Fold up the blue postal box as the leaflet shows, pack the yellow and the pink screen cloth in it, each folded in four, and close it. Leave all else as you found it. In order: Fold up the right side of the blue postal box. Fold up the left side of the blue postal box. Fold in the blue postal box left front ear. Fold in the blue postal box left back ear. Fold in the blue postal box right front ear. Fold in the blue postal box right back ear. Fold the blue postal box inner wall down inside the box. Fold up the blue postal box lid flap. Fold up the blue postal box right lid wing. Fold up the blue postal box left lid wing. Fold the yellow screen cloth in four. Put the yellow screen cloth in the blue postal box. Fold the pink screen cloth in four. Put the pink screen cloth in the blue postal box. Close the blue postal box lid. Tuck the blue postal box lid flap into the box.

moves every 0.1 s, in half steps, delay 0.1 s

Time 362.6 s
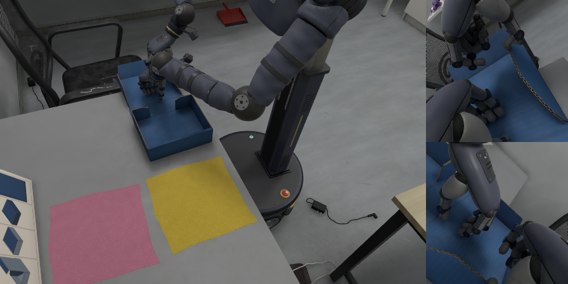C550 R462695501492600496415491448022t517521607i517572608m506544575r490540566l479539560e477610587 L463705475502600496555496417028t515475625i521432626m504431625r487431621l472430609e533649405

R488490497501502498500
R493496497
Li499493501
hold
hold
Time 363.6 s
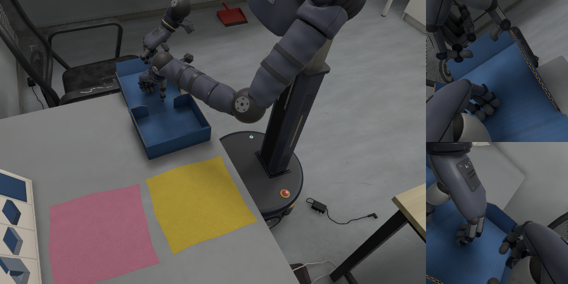C550 R459689500494600496414493449022t516521606i517572608m506544575r490540566l479539560e477607588 L463702473503600497556496417057t514485624i520409625m504417625r487420621l472419609e534648402

R501460492501504498500 L509446478503492503500i501510500
R501460487501506498500e489484491 L510448470503490503500i501510500
R502462484503506499500e483484484 L511454463504488502500
R502468479501506498500 L511462457504484502500i500502500
R503474477501508498500 L514466454502482501500
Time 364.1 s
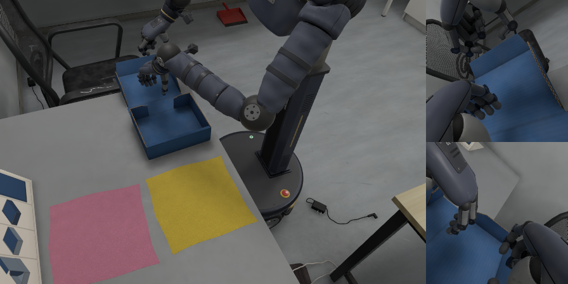C550 R460678496496600497412495454022t516521606i517572608m506544575r490540566l479539560e474603585 L466688464500600500565500424051t515486624i521420625m504420625r487420621l472419609e540647392

R504478474501508498500 L516468450500482500500
R506482468498508499500 L515470448500482500500
R504484463498508499500 L512474444500482500500
R506486459499508497500 L513478442502482501500
R505486457499510497500 L514480443502484501500
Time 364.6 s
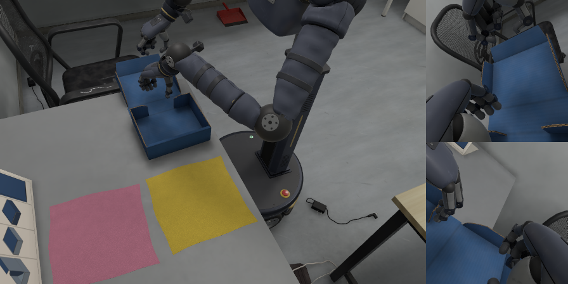C550 R461673487497600496408496461022t516521606i517572608m506544575r490540566l479539560e468605576 L469680449499600501577502437051t515486624i521420625m504420625r487420621l472419609e549644382

R507488455500510500500e475508445 L512482444500484500500
R507488455500508500500e478506443 L509484445500486500500
R507490455499508497500e482508448 L507486445501486498500
R507492457498508499500e486512449 L505484444501486498500
R506494459498508499500e488510450 L505484444502486501500
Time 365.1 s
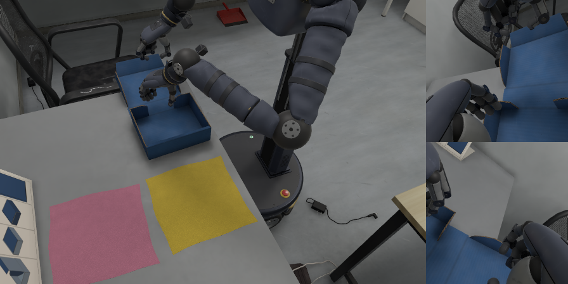C550 R463670475498600496405496469022t516521606i517572608m506544575r490540566l479539560e463608561 L472675434499600502586502448051t514486624i521420625m504420625r487420621l472419609e557640374

R508496460498508499500 L504486443502486501500
R508496460500510500500 L502486442500486500500
R508496460500510500500 L502486442501488498500
R508496460500508500500 L500488442503488499500
R508496460500508500500 L498488441502486501500
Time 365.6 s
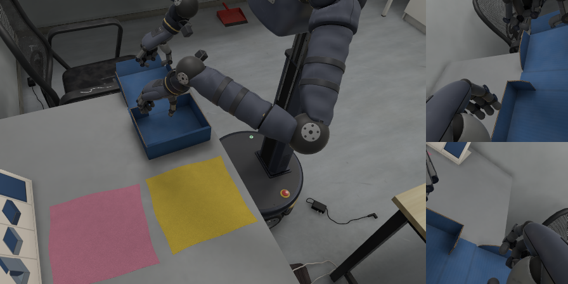C550 R465669464498600495403497477022t516521606i517572608m506544575r490540566l479539560e461611547 L472671418498600503592503460051t514486624i521420625m504420625r487420621l472419609e564635368

R508496458500510500500 L498490441502486501500
R510496459500510500500e498502447 L497490438502486501500
R509496461497508501500 L495490438500486500500
R508496460497508501500 L492490439501486498500
R508498460500510500500 L491492438501486498500
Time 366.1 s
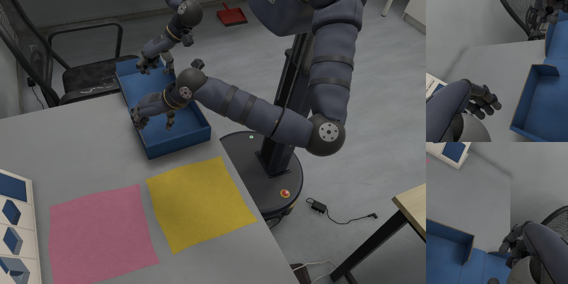C550 R467667452497600495401496486022t516521606i517572608m506544575r490540566l479539560e461613533 L471668401498600504596503473051t515486624i521420625m504420625r487420621l472419609e569630363

R508498458500510500500 L491494438502486501500
R510498459500508500500 L491496438502486501500
R511498463500508500500 L492498441500488500500
R508500469498508499500 L492498449500490500500
R505500476 L493498465500492500500
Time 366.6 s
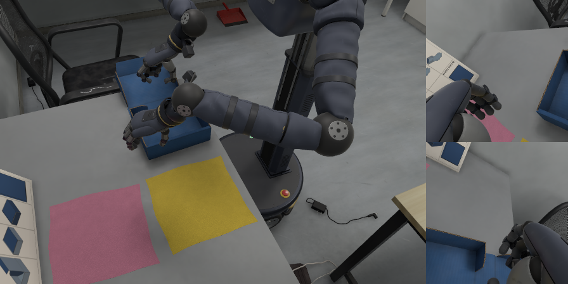C550 R469667441497600495400497495022t516521606i517572608m506544575r490540566l479539560e464616520 L468667383497600506599503485051t514486624i521420625m504420625r487420621l472419609e571627361

R503500486500502500500 L495498476500494500500
R502500494
L499500497
hold
hold
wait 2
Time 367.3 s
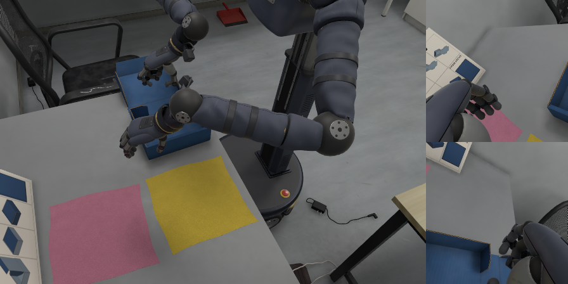C550 R470667440497600495400497495022t516521606i517572608m506544575r490540566l479539560e465616518 L468667381497600506599503487051t515486624i521420625m504420625r487420621l472419609e571627361

R502498501
Re497490497
R502498501
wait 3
Rt501499503i500503505m500499503r500500501
Rt501492512i500512514m499503519r500498510l500500502
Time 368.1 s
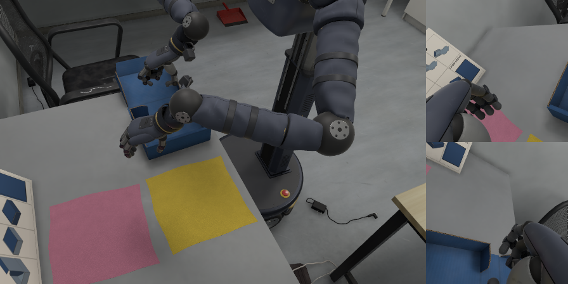C550 R470667440497600495400497495023t516520607i516573609m506544575r490540566l479539560e464615517 L468667381497600506599503487051t515486624i521420625m504420625r487420621l472419609e571627361

Rt501480517i501524516m498523541r498508536l501500523
Rt500472512i503526509m498547543r497536552l498521545
Rt501477504i505515502m499557527r495563541l492556540
Rt499489500m500533508r498551517l492558518
Rt498496499i502503499m500517500r501526501l496540496
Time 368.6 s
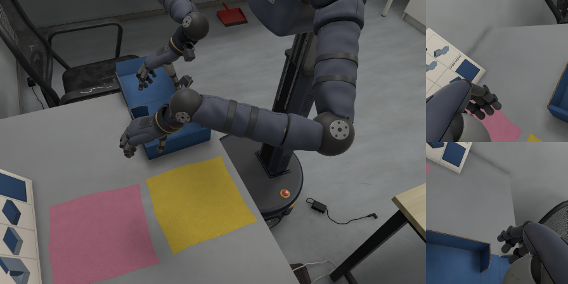C550 R470667440497600495400497495096t518490623i521603625m504599626r486595624l472588609e464615518 L468667381497600506599503487051t515486624i521420625m504420625r487420621l472419609e571627361

Rt498498499m500507499r502512498l500516494
Rm500505500l501507496
Rt499499500i500501500l500504498 B500500502
B502500512
B504500528
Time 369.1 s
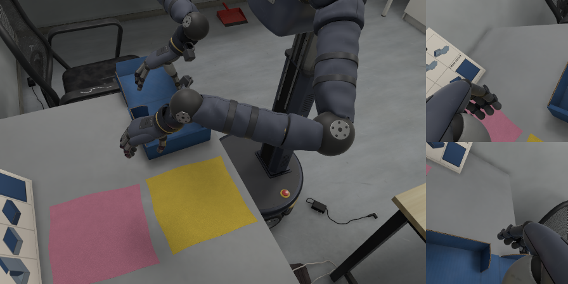C550 R471667438497600495400497494096t515487623i521606624m504606625r488606622l472605602e464615516 L469667380497600505599503488051t515486624i521420625m504420625r487420621l472419609e572627361

R502500496 L502500496 B507500543
B509500554
B510501563
R501500498 L503500499 B510501568
B511501568
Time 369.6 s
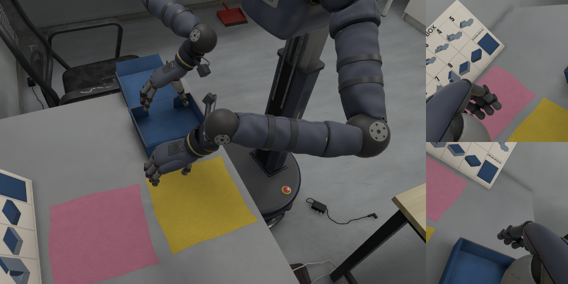C550 R480667415499600494404497473096t515488623i521606624m504606625r488606622l472604602e457615489 L491667357496600505599503510051t514486624i521420625m504420625r487420621l472419609e596627361

B511501565
B509501558
B507500547
B505500533
L498498504 B503500518
